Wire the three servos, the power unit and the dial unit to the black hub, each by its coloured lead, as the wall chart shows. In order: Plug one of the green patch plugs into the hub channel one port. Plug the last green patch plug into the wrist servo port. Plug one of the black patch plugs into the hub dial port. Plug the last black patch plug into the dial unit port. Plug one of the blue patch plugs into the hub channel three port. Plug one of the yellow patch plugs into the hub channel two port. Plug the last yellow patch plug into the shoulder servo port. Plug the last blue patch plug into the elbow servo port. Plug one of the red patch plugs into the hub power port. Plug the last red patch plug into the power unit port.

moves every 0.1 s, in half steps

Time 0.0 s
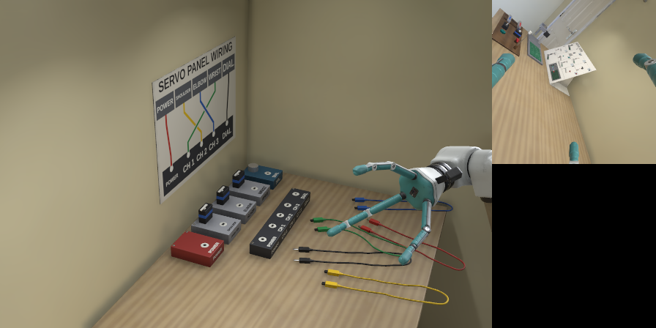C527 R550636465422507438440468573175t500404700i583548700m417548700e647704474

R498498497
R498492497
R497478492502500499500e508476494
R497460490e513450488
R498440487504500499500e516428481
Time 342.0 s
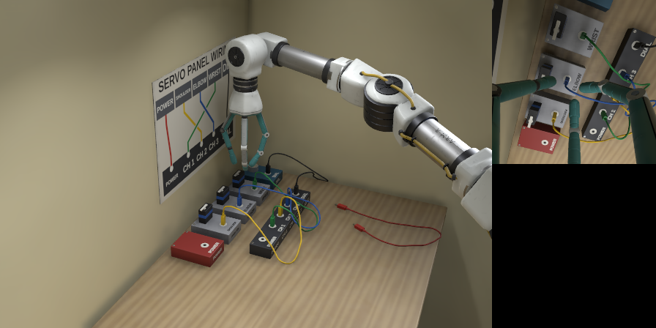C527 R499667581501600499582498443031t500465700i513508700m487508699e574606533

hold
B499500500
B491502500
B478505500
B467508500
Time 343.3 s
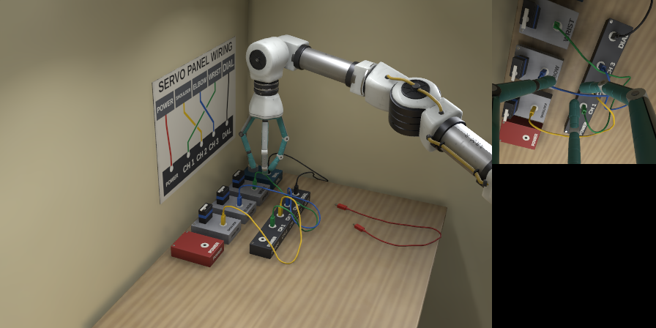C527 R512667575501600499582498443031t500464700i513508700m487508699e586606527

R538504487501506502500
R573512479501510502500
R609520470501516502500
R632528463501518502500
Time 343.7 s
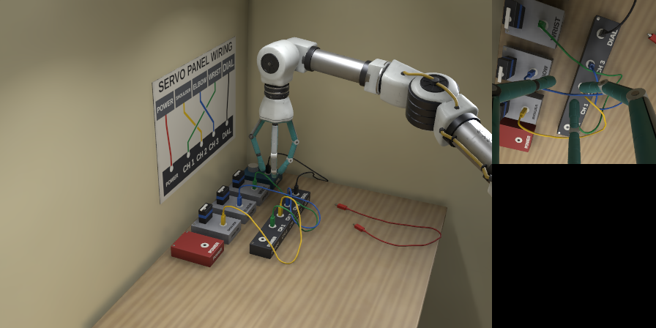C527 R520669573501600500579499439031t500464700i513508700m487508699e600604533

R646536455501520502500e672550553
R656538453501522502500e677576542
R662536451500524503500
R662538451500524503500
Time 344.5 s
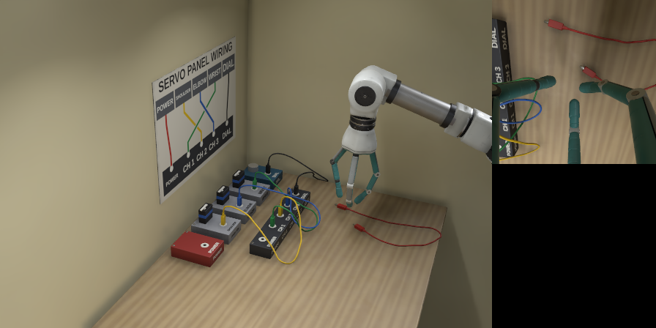C527 R568683560497600502563504422031t500464700i513508700m487508699e653638539

R555588484
R524566492
R508536497
hold
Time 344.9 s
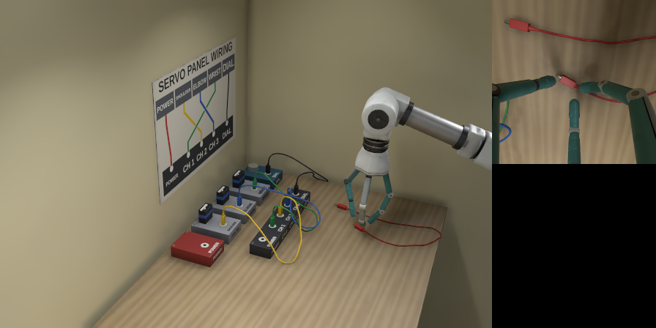C527 R574695558498600502560503420031t500464700i513508700m487508699e659647536

hold
hold
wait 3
R500496500
hold
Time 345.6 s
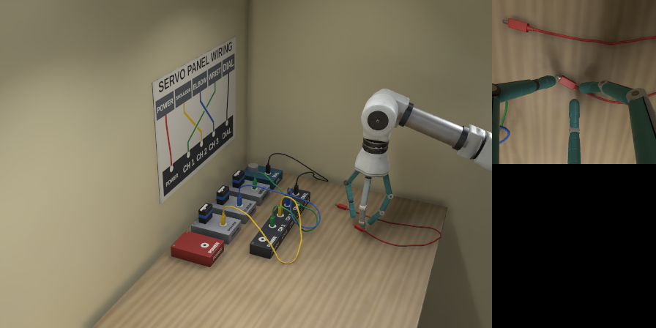C527 R574695558498600502560502420031t500464700i513508700m487508699e659647536

hold
hold
Rt500498500
hold
Rt500498500
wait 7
R504508495
R507520492
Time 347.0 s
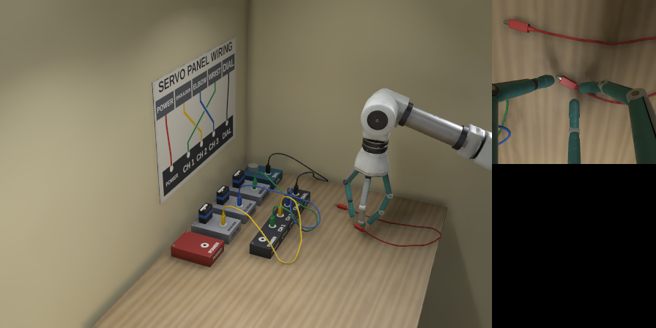C527 R574695558498600502560502420033t500462700i513508700m487508699e659647536

R507526492
R508524494
R505520496
R503516498
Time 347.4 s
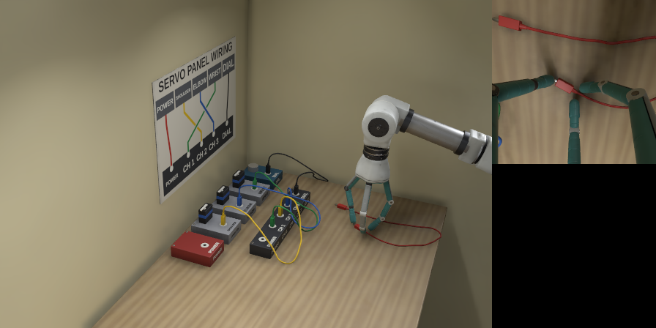C527 R575700558498600502560502420033t500462700i513508700m487508699e661649536

hold
hold
R502502496
hold
Rt500501501
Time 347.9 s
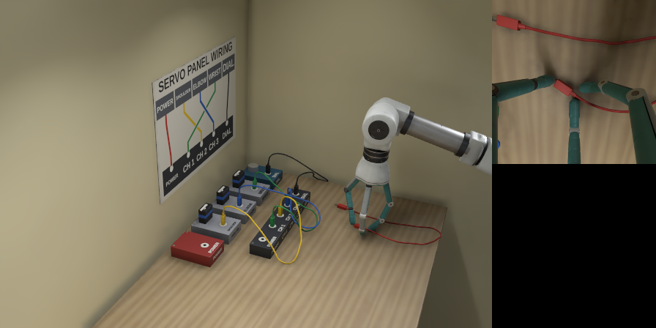C527 R575701558498600502560503420033t500462699i513508700m487508699e661649535

hold
Ri492496500m507495501
Rt500501500
Rm506496500
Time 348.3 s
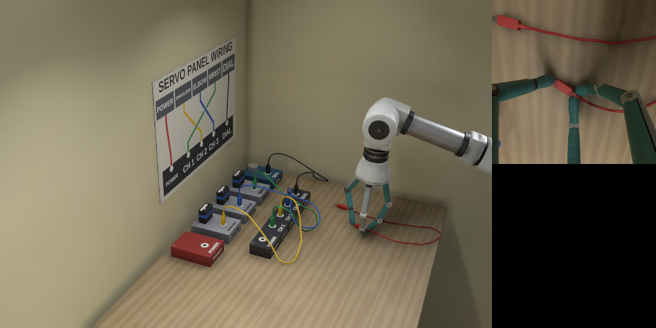C527 R575701558498600503560503420023t500462700i507504700m493504700e661649535

Rt500501499
hold
hold
Ri499499499m502499500
Ri499498498m502499499
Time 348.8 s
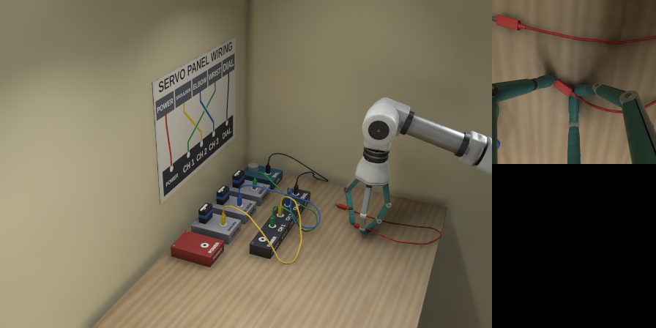C527 R575701558498600502560503420022t500462699i506504700m494503700e661649535

Rt500500501i498498498m503499499
Rt500501502i498498499
Ri499499500
Ri500500501m499500500
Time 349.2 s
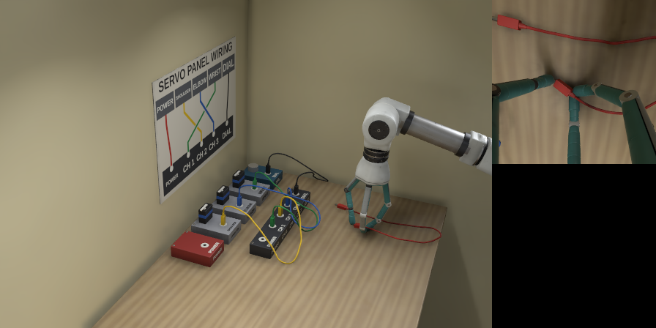C527 R575700558498600503560503420020t500462700i505502699m496503699e661649535

Rt500502500i501501501
Rt500503499
Rt500503498
Rt500502498
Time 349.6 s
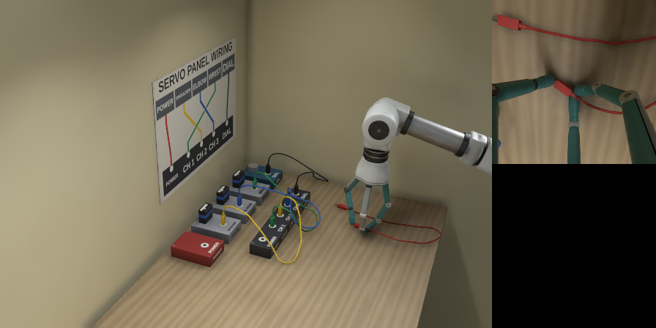C527 R575701558498600503560503420021t500463699i506503699m494503699e661649535

hold
hold
R504496495510500507500t500500501
R505490494523500518500t500500502i499501500
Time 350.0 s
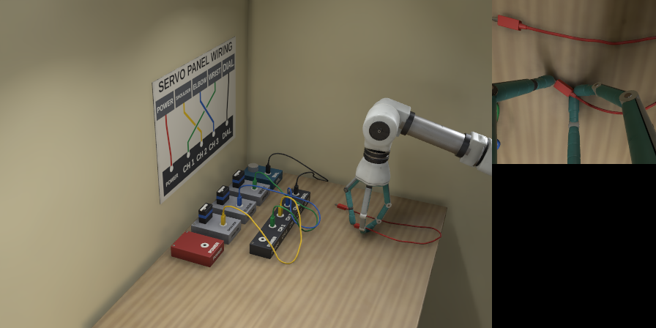C527 R575701558496600505560506420021t500462699i506503699m494503699e661650535

R507488492533500525500t500501502
R509488491537500527500t500501502
R507492490538500529500t500499500
R507494490538500529500t500499499i500499500
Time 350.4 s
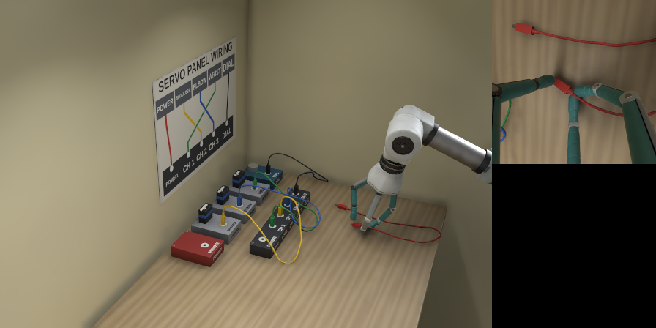C527 R575699558481595525557531424021t500462701i505504699m494503699e670660529

R507496490538500529500
R507498490538500529500
R509500489538500529500
R509502489538500529500
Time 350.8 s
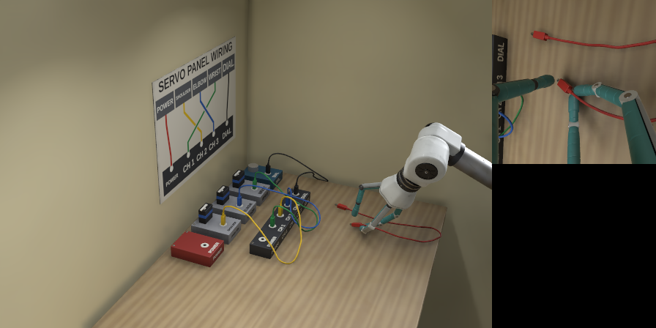C527 R575699558467583544550555433021t500462700i506503700m494503699e680672518

R507502490538500529500
R507504490538500529500
R507504490538500529500e559556395
R507504490536500528500e555550393
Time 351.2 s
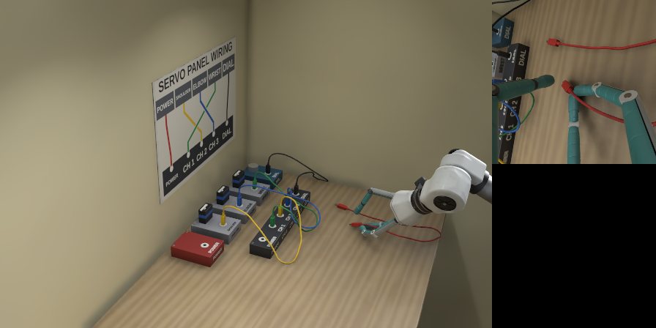C527 R575699558455566560540575447021t500462700i506503700m494503699e689682503

R504500492527500520500
R502498493
hold
hold
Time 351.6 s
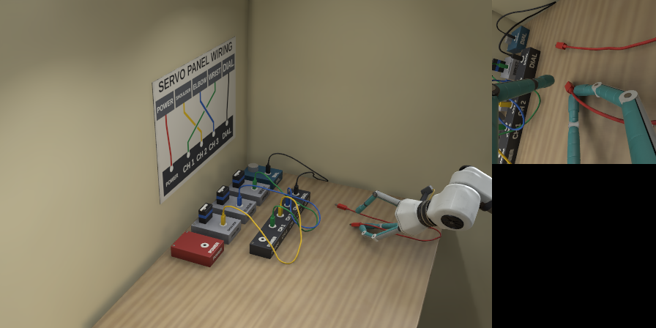C527 R575698558451557566535582454021t500462700i506503700m494503699e694686493

hold
hold
Rt500509500i502501500m498501500
Rt500507501
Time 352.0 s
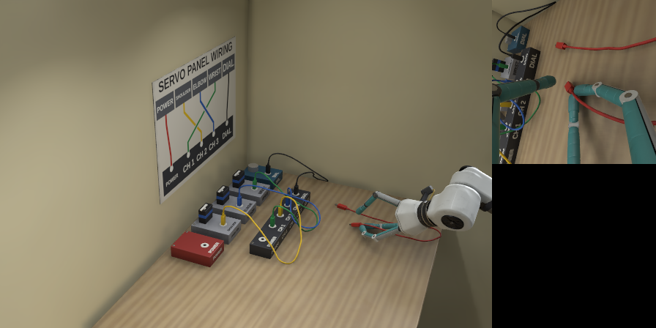C527 R575699558451557566535582454019t500467700i507504700m493504699e694686493

Rt500507501m499501500
Rt500507500
Rt500509500
Rt500509500
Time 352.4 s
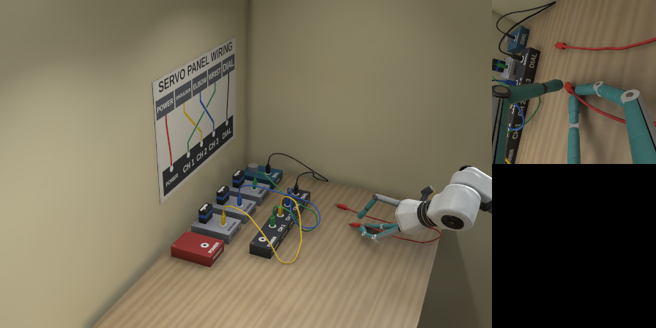C527 R575699558451557566535582454014t500477700i508504700m492504699e694686493

Rt500509500
Rt500508499
hold
hold
